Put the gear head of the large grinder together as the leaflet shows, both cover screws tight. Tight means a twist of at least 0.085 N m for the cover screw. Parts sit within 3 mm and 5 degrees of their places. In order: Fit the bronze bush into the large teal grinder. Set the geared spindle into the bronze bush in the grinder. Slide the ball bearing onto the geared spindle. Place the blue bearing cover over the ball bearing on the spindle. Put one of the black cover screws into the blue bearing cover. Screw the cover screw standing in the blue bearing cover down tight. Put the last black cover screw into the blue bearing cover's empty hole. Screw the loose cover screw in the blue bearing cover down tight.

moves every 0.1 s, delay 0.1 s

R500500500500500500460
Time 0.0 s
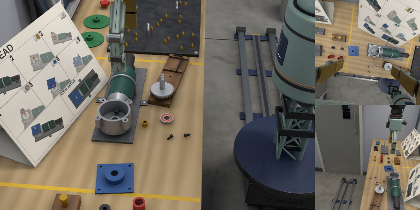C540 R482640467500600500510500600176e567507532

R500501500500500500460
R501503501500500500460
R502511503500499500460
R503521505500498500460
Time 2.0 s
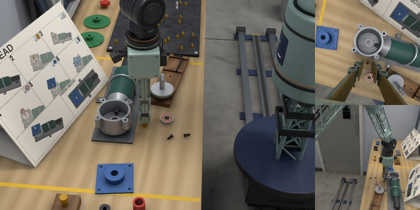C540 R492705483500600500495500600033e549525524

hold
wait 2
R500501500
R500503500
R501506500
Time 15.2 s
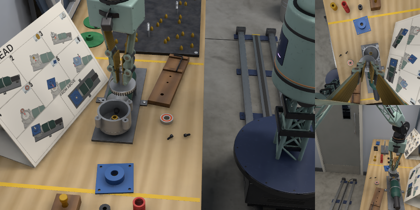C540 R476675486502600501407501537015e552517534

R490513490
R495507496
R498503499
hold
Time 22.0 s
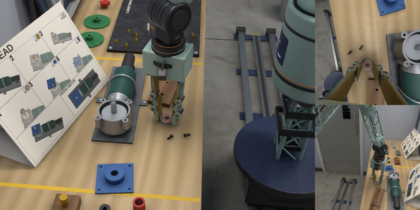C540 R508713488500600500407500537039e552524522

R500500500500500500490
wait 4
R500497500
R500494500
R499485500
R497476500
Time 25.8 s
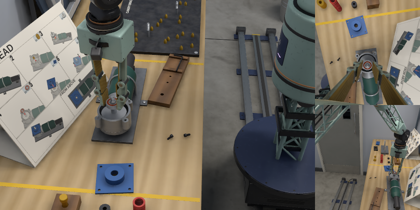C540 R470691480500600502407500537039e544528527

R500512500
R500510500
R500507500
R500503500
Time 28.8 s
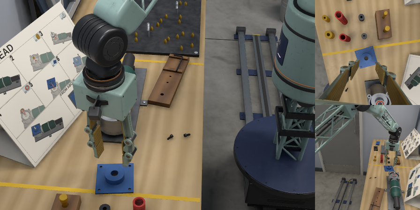C540 R473699436501600502407500537068e545548501

R500511493
R500506497
hold
hold
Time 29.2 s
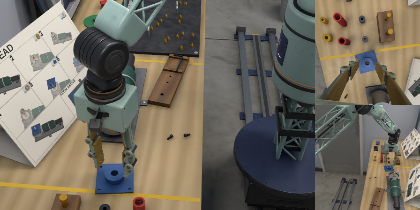C540 R473704433500600501407500537068e544553498

R500500500499500500500
hold
hold
R500501500
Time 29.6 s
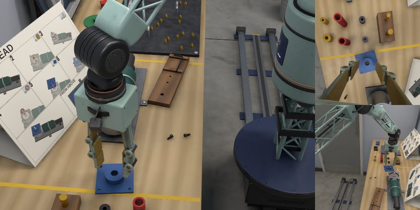C540 R473704432500600500407500537068e544552499

R500504500
R501509500
R501513500
R501514500
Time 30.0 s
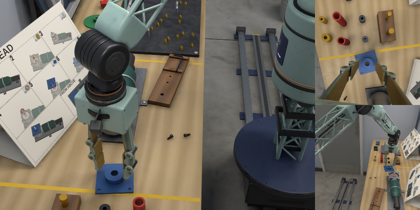C540 R473706432500600500407500537068e544553498

R500513500
R500509500
R500505500
hold
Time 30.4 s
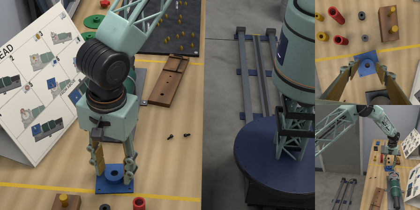C540 R473711432500600500407500537068e543556497

hold
R500500500500500500460
R500500500500500500460
R500500500500500500460
R500500500500500500460
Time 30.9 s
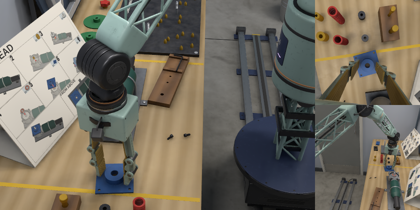C540 R473711432500600500407500537061e543556497

R500500500500500500460
R500500500500500500490
R500500500500500500490
R500500500500500500490
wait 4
R500498500
R500494500
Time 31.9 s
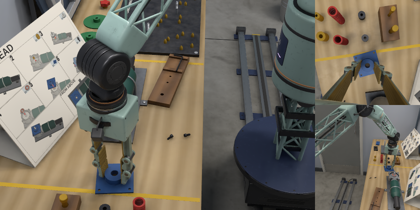C540 R473711433500600500407500537051e543556497

R500484500
R500474501
R500465505
R499460511500501500500
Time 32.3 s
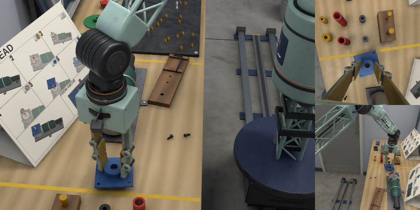C540 R473703433500600500407500537051e544553498

R499458519
R498461527500502499500
R497467534501503499500
R497471539501504499500
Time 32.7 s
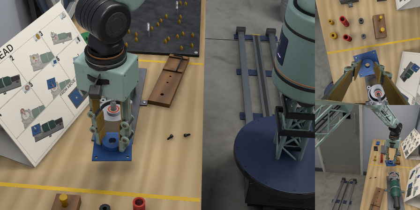C540 R473687442499600499408499539051e548540507

R497476542501504499500
R496479545501504499500
R496484546501504499500
R497488546502503499500
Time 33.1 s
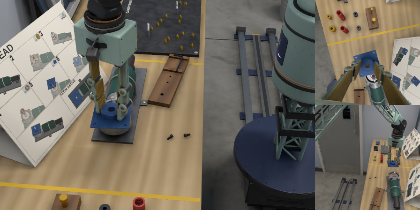C540 R471677460499600498411500545051e550527519

R497497543502503499500
R497504537502503499500
R498510527502503499500
R499510516
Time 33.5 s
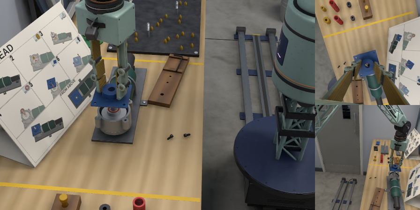C540 R470676477500600499413500549051e550521529

R500508508
R500504503
hold
hold
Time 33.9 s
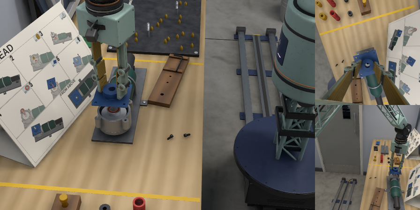C540 R470679480500600500413500549051e548522531

hold
R500500500
R500502500
R500506500
R500511500
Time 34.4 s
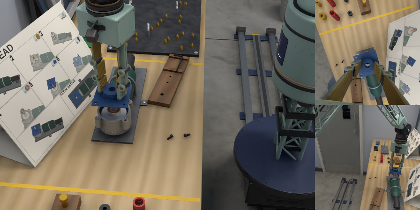C540 R470679480500600500413500549051e548522530

R500515500
R500516500
R500515500
R500513500
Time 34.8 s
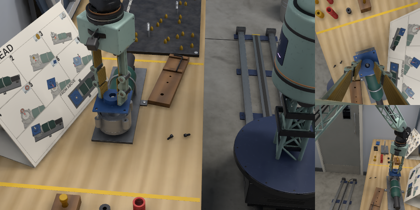C540 R470685480500600500413500549051e546525529

R500511500
R500508500
R500507500
R500506500
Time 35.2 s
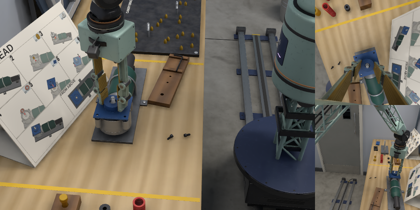C540 R470691480500600500413500549051e544528528

R500504500
R500502500
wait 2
R500501500500501500515
hold
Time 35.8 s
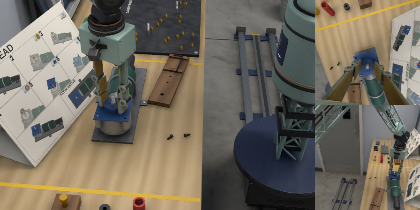C540 R470692480500600500413500549051e543528527

hold
hold
hold
hold
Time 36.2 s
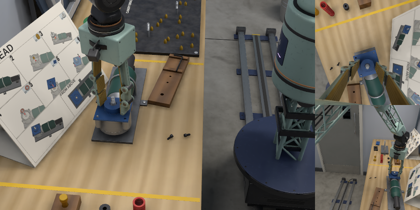C540 R470693480500600500414500550066e543528527

hold
R500498500
R500494500
R500484500
R501474500
R505467499501501497500
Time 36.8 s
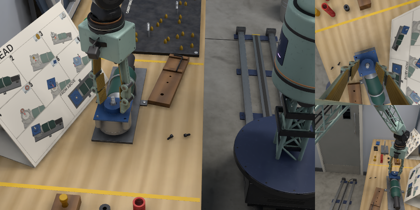C540 R470690480500600500414500550066e545527528

R511468497503504494460
R521481494507508488460
R532496492510512483460
R539513489514514479500
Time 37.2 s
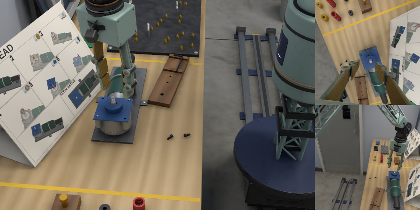C540 R475677479508600504417504555066e548523528

R545522489517515477466
R546528488518515477500
R545531489519515477500
R544532489520514478500
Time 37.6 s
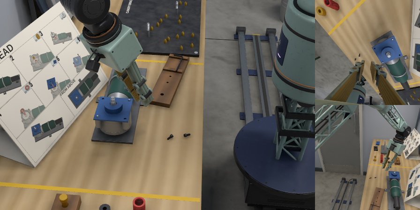C540 R493684475537591520433511574023e540541515

R541535490520512480500
R538536492517510483500
R532537494514508486500
R522532497510506489500
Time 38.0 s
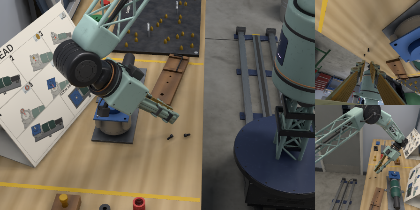C540 R510698470563571533450504586022e531568502

R514525499506504493500
R508515500
R504507500
hold
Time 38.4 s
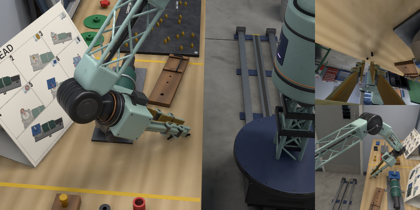C540 R517708470571560536455500589022e528583497

hold
hold
R501501500
R502502501
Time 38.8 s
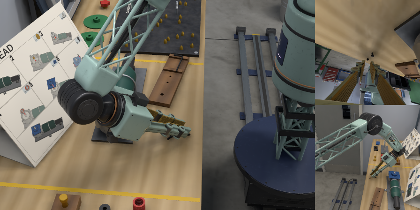C540 R517709470572560536455500589022e527583497

R503504501
R504506501
R504507501
R504507502
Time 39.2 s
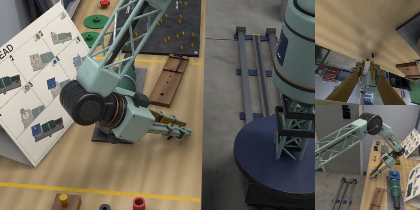C540 R518710470572560536455500589022e528583497

R503506502
R503505501
R502503500
R502502500
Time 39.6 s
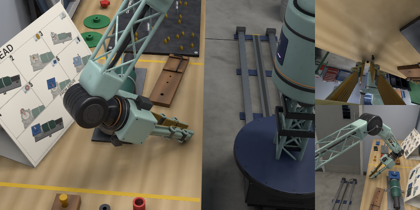C540 R519713471572560536455500589022e528584496

R501503500500500500490
R501503500500500500490
R501503500500500500490
hold
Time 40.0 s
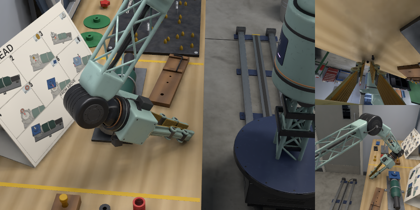C540 R520713471572560536455500589019e528584496

R501502500500500500493
R501502500500500500494
R501502501500500500495
R501502500500500500495
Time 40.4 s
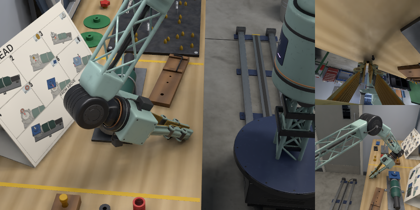C540 R520713471572560536455500589009e528584496

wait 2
R500500501500500501500
R500497500500500502500
R496491500502502505500
R491486499505504510500
